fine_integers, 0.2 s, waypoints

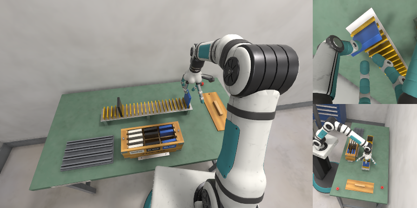R 626 65 214, 0 0 -100, -27 96 0, 28, tips 0 -22 146, 113 -36 129, 13 18 147, -13 17 147, -110 -36 132. Base. Camera 17 196 826, 61 7 -79, 12 -99 0
62564,6534,21432,4220,-31131,-36,2810,0,-2242,14644,11269,-3639,12918,1292,1768,14677,-1313,1743,14670,-10972,-3564,13207,0,0,0

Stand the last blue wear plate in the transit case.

62564,6534,20432,4173,-31170,-35,2789,0,-2250,14644,11277,-3637,12910,1253,1724,14674,-1289,1745,14709,-11312,-3668,12857,-14,16,1
